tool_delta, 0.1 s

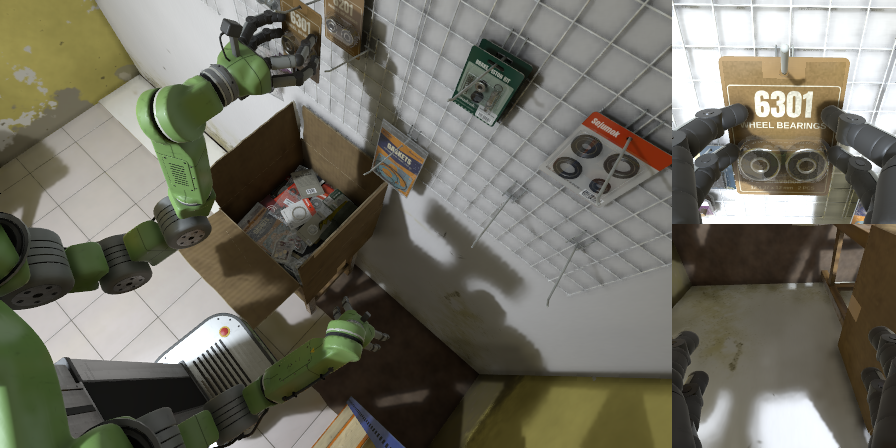R 98 1015 120, 23 94 25, -73 0 68, 126, tips 18 -74 147, 18 74 147, -18 74 147, -18 -74 147. L -59 465 533, 67 9 73, 74 1 -68, 56, tips 19 36 146, 18 -36 146, -18 -45 147, -18 45 147. Camera 1913, 3 93 37, 100 -3 0

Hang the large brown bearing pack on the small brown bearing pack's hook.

R500500500 L500500493500500500523t500513500i500487500m500535493r500465493
